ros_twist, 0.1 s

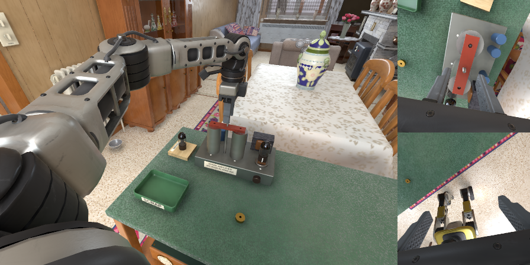R 370 -162 1257, 0 0 -100, 0 -100 0, 110. L 548 378 992, 0 0 -100, 91 42 0, 42. Base. Head 45 35. Camera 102 63 1301, 57 58 -57, 71 -70 0

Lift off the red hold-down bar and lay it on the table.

right_twist: {linear: {x: 0.000, y: 0.000, z: 0.000}, angular: {x: 0.00, y: 0.00, z: 0.00}}
right_gripper: {position: 0.110}
left_twist: {linear: {x: 0.003, y: 0.002, z: -0.052}, angular: {x: 0.00, y: 0.00, z: 0.00}}
left_gripper: {position: 0.042}
cmd_vel: {linear: {x: 0.000, y: 0.000}, angular: {z: 0.00}}
head: {pan: 0.00, tilt: 0.00}
